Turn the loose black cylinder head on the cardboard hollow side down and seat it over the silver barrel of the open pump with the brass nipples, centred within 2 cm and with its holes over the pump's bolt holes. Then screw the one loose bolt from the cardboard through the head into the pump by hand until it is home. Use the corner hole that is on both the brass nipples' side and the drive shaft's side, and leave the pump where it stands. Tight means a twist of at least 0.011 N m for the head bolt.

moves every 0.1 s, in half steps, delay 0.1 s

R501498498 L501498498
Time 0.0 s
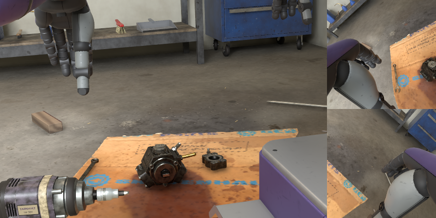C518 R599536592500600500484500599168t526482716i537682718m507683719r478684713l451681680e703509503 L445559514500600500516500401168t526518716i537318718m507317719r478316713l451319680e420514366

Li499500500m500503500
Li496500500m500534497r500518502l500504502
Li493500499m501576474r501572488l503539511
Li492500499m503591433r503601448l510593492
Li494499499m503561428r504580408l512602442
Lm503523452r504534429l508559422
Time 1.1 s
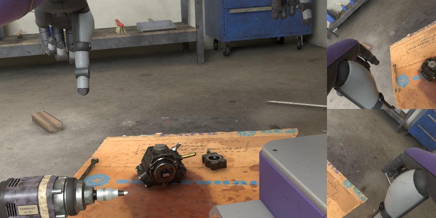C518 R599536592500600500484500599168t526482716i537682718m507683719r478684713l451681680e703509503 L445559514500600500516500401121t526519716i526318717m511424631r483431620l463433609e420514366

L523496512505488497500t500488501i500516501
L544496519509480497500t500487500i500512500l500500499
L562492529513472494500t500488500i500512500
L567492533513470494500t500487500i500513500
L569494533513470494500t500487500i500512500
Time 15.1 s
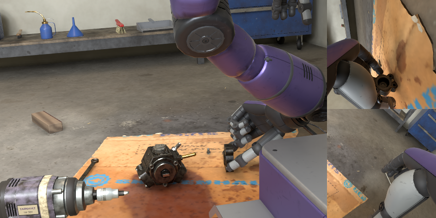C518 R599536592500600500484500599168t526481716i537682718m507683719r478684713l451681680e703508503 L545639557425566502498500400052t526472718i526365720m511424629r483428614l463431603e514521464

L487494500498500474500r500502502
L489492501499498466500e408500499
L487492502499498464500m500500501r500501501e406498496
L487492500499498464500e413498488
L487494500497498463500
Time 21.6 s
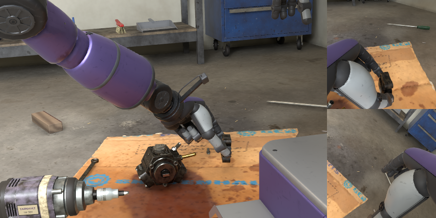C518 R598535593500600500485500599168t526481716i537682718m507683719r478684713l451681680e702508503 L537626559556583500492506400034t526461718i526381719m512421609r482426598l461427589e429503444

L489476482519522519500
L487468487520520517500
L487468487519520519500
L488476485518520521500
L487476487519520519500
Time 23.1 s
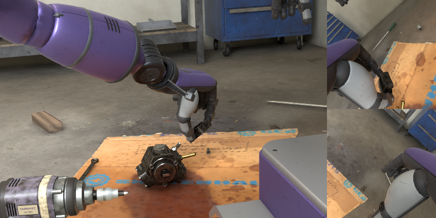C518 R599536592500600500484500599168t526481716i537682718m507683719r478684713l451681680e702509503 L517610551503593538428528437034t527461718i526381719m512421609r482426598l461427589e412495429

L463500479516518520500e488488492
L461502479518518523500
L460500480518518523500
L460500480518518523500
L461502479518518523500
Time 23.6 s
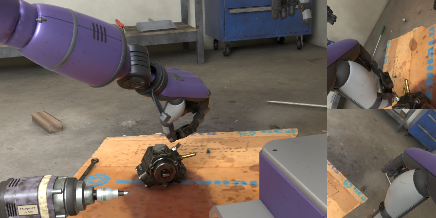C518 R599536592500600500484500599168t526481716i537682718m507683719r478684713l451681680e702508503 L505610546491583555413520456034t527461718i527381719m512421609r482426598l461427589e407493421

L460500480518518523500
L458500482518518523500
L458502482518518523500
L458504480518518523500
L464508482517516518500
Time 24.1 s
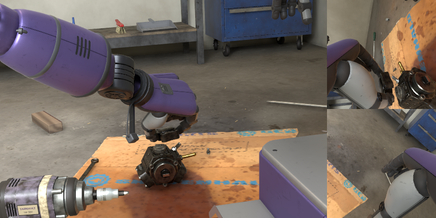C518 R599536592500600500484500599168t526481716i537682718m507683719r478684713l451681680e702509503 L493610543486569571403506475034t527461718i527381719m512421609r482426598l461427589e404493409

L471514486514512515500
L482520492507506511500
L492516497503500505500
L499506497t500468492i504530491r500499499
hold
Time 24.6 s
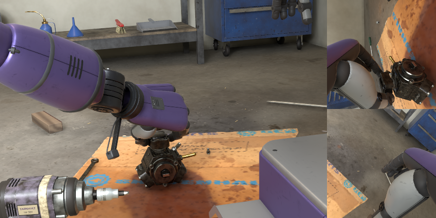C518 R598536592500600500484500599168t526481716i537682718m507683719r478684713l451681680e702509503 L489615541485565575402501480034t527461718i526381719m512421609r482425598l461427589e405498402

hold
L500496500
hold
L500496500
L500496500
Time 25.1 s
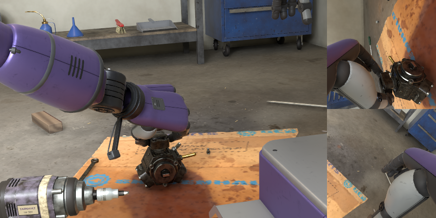C518 R599536592500600500484500599168t526481716i537682718m507683719r478684713l451681680e703509503 L489614542485565575402501479034t527461718i526381719m512421609r482425598l461427589e405497403

hold
hold
hold
L503496497502502501500
L506498496504502501500
L504502495504502501500
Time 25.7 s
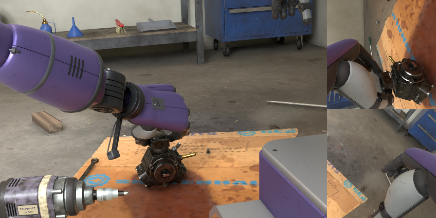C518 R599536592500600500484500599168t526481716i537682718m507683719r478684713l451681680e702509503 L490615541485564575402501480034t527461718i526381719m512421609r482425598l461427589e406498402

L503502499
L501502498
L501504498
L501506498
L500506500
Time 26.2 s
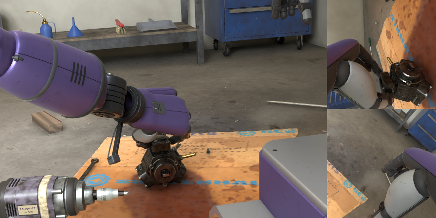C518 R598536592500600500484500599168t526481716i537682718m507683719r478684713l451681680e702509503 L491617541486564576402501481034t527461718i526381719m512421609r482425598l461427589e408501400

L499506497
L499506497
L501506498
L502506501
L503504499
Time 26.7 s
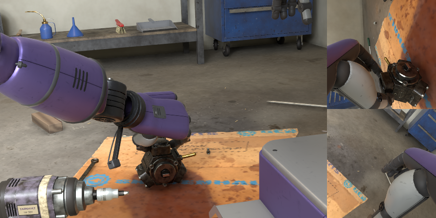C518 R599536592500600500484500599168t526481716i537682718m507683719r478684713l451681680e703509503 L490619541486564576402501481034t526461718i526381719m512421609r482425598l461427589e409503399

hold
hold
hold
hold
hold
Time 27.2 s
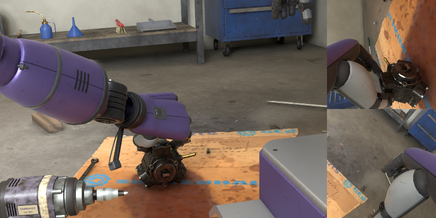C518 R599536592500600500484500599168t526481716i537682718m507683719r478684713l451681680e702509503 L491620541486563576402501481034t526461718i526381719m512421609r482425598l461427589e410504399

L498500499t500478496i503521495
Lt500493499i501506499
Lt500501500i500499500l500500501
Lt500502500i500498500l500500501
Lt500503500i500497500l501500500
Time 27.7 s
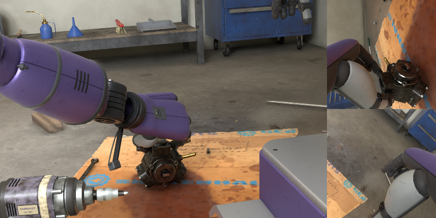C518 R599536592500600500484500599168t526481716i537682718m507683719r478684713l451681680e702509503 L490620541486563576402501481037t526463718i526378719m512421609r482425598l461427589e410504399

Lt500504500i500496500m500500501r500501501l501500500
L500500500t500509500i500488500m500502509r500500506l501501503
Lt500505500i500490500m500504513r500502506l502505506
Lm499502513r500506508l502504509
Lm499500510r500503509l501501504
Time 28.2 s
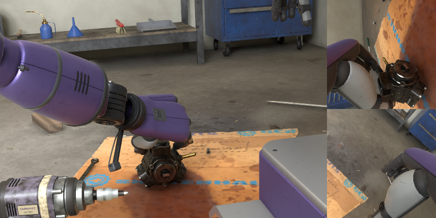C518 R598536592500600500484500599168t526481716i537682718m507683719r478684713l451681680e702509503 L490620542486563576402501481049t526471718i526366719m511425623r483429605l462431596e410504399

Lr500501508l500500503
L501500498501500498500m500499504r500499506l501500503
L500494500r500500504l501500503
L500484500l501500503
L501468503l500500503
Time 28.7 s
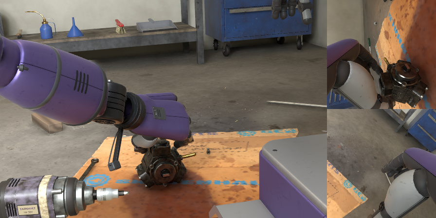C518 R599536592500600500484500599168t526481716i537682718m507683719r478684713l451681680e702509503 L490619541486563576402501481049t526471718i526366719m511424630r483430615l462431601e409503398

L506452506
L513448513l501501502
L513458517
L511472516
L507486511
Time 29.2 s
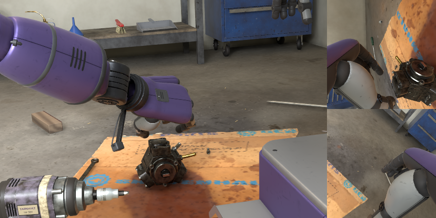C518 R599536592500600500484500599168t526481716i537682718m507683719r478684713l451681680e703509503 L493608545485563576402501480049t526471718i526366719m511424630r483430616l463432604e404494407

hold
hold
hold
Lt500502500i500497500
Lt500513502i500486502
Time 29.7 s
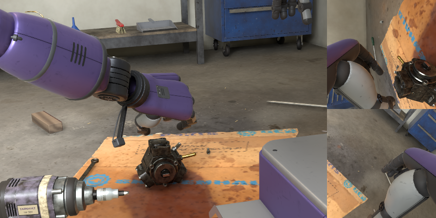C518 R599536592500600500484500599168t526481716i537682718m507683719r478684713l451681680e703509503 L493607545486564576402501481052t526472718i526363720m511424630r483430616l463432604e404494407

Lt501525503i500468502
Lt500537499i500466499
Lt501528498i501472496
Lt500521496i501484496
hold
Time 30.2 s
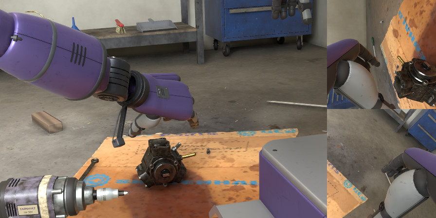C518 R599536592500600500484500599168t526481716i537682718m507683719r478684713l451681680e702509503 L493607545486563576402501481119t526517717i527319718m511424630r483430616l463432604e404494407

hold
hold
hold
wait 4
Le502496520
hold
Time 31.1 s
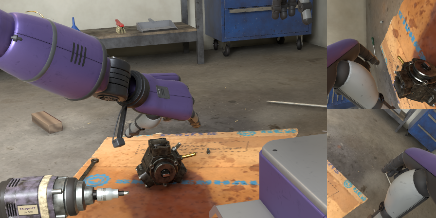C518 R599536592500600500484500599168t526481716i537682718m507683719r478684713l451681680e702509503 L493607546486563576402501481122t526519716i527318717m511424630r483430616l463432604e404493408

Le501494523
hold
Le502492526
hold
Le501490528
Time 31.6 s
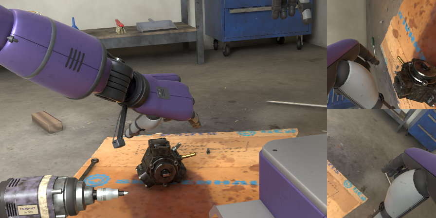C518 R599536592500600500485500599168t526481716i537682718m507683719r478684713l451681680e702508503 L493607546486563576402501481122t526519716i527318717m511424630r483430616l463432604e402490411

hold
Le503490528
Le501486534
Le502488532
Le504488533
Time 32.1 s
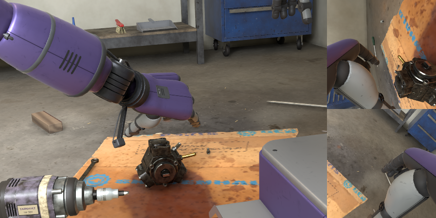C518 R599537592500600500484500599168t526481716i537682718m507683719r478684713l451681680e702509503 L493608545486563576402502481122t526519716i527318717m511424630r483430616l463432604e401485417

Le504488531
Le504486533
Le505486535
Le505486535
Le506486538
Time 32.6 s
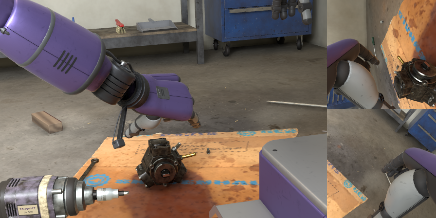C518 R599536592500600500485500599168t526481716i537682718m507683719r478684713l451681680e702509503 L493607545486563576402502481122t526519716i527318717m511424630r483430616l463432604e401480424

Le506484538
Le508484539
Le510482541
Le509482543
Le511482544
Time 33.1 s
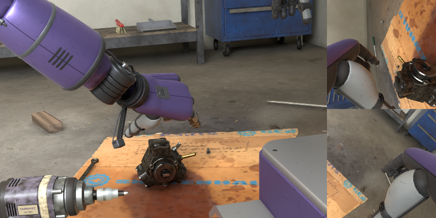C518 R599537592500600500485500599168t526481716i537682718m507683719r478684713l451681680e702509503 L493607545486563576402502481122t526519716i527318717m511424630r483430616l463432604e401474432

Lt500494501i500504501e513482544
L503496503498498499500t500486502i499516502
L504496506497492495500t500484501i499518502
L510494509500486487500t500487500i500514500e513518511
L516488514500480481500t500489500i500511500
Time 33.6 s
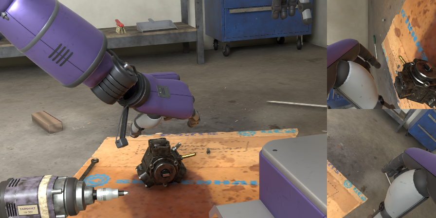C518 R599536592500600500484500599168t526481716i537682718m507683719r478684713l451681680e702509503 L495607547485565575404509473092t527499718i526339719m511424630r483430616l463432604e402472437

L519484519501476477500t500487500i500511500
L520484521501474477500t500487500i500512500
L521486520501474477500t500489500i500512500
L519486519504474476500t500490500i500512500
L519486519504474476500t500490500i500512500e525538506
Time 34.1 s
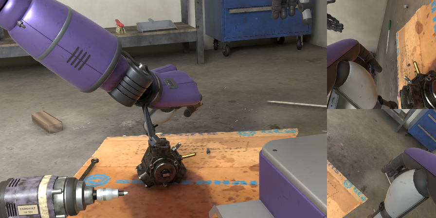C518 R599536592500600500484500599168t526481716i537682718m507683719r478684713l451681680e702509503 L500603553482569570419530450063t527481718i526359719m511424630r483430616l463432604e406480436

L519486519504476476500t500490500i500512500e528536511
L518484521503476478500t500490500i500512492
L517486518503474478500t500491499i501512485
L520484521503474478500t499490492i502511481
L521486520503474478500t500490487i502510488
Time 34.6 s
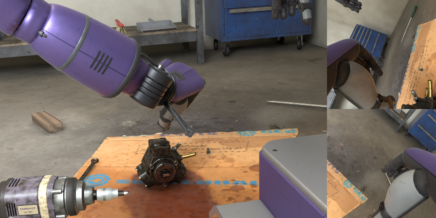C518 R599536592500600500484500599168t526481716i537682718m507683719r478684713l451681680e703509503 L505600559482573566443547432035t526463713i528381701m511424630r483430616l463432604e411488437

L520486521503474478500t501493487i502510495
L519486519503474478500i501509499e537540514
L516488520503474478500t502493492e539538515
L516494520503474478500t502489493e544544513
L518506521503474478500t501490495e549548512
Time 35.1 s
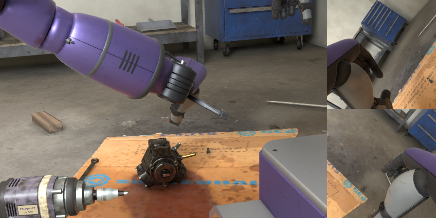C518 R599536592500600500484500599168t526481716i537682718m507683719r478684713l451681680e703508503 L510598564484577562475557422017t529450697i530390698m511424630r483430616l463432604e419497439

L519518519503474478500t500493498e555554512
L519524519503474478500t500495500e560556509
L518526521503474478500e565554509
L518528521503474478500e566552509
L519528519501474477500e568550510
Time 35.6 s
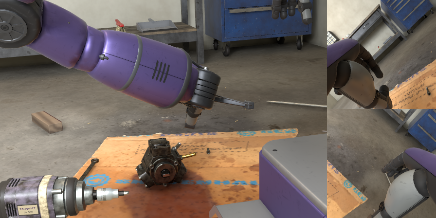C518 R599536592500600500484500599168t526481716i537682718m507683719r478684713l451681680e703508503 L514606570487580558509560420011t529444696i530390698m511424630r483430616l463432604e433510441

L519528519501474479500e568548510
L518524521502474480500e570544511
L517526518503474478500e571542509
L517526518501474477500i500502500
L517526518501474479500
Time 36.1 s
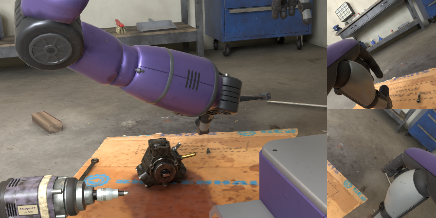C518 R599536592500600500484500599168t526481716i537682718m507683719r478684713l451681680e703509503 L519614576492582556542554427010t529444696i530391699m511424630r483430616l463432604e449521442

L519526519501474479500i501501499m499500501
L520528517501474477500
L518526521501474477500
L516528520501474477500e577520517
L517526518501474477500e576516519
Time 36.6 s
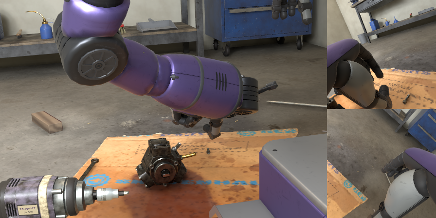C518 R599536592500600500485500599168t526481716i537682718m507683719r478684713l451681680e703509503 L524623582498583555571541442010t529444696i531391698m510424630r483430616l463432604e467528444

L517524518501474477500e577516517
L519524519501474477500
L517526518499474478500
L517526518499474478500
L519526519501474477500
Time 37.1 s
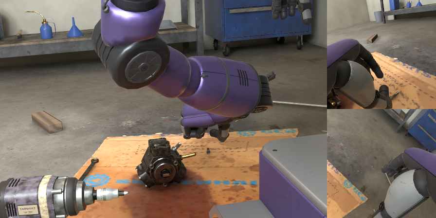C518 R599536592500600500485500599168t526481716i537682718m507683719r478684713l451681680e703509503 L529631587503583556590522463010t529444696i531391698m510424630r483430616l463432604e485531447

L519528519501474477500
L515532518499476478500
L514534515500478481500
L511532510501484485500
L508528503500492494500e546482528
